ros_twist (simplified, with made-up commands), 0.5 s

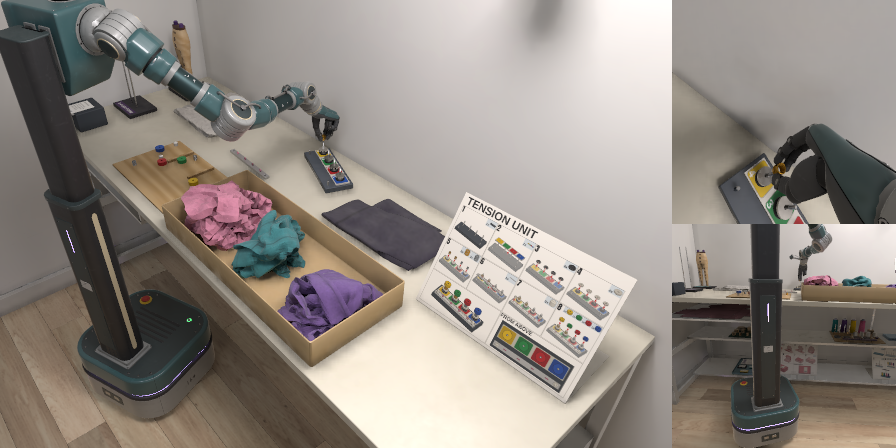R 594 -441 892, -1 0 -100, 96 -29 -1, 9, tips 15 33 124, 24 58 125, 7 56 125, -10 43 56, -22 42 51. Base. Camera -909 -1329 1827, 70 39 -60, 49 -87 0

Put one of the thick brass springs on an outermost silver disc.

twist: {linear: {x: 0.001, y: 0.000, z: -0.018}, angular: {x: 0.00, y: 0.00, z: 0.00}}
gripper: {position: 0.000}
thumb: {thumb_x: 0.000, thumb_y: 0.000, thumb_z: 0.000}
index: {index_x: 0.000, index_y: 0.000, index_z: 0.000}
middle: {middle_x: 0.000, middle_y: 0.000, middle_z: 0.000}
ring: {ring_x: 0.000, ring_y: 0.000, ring_z: 0.000}
little: {little_x: 0.000, little_y: 0.000, little_z: 0.000}
cmd_vel: {linear: {x: 0.000, y: 0.000}, angular: {z: 0.000}}
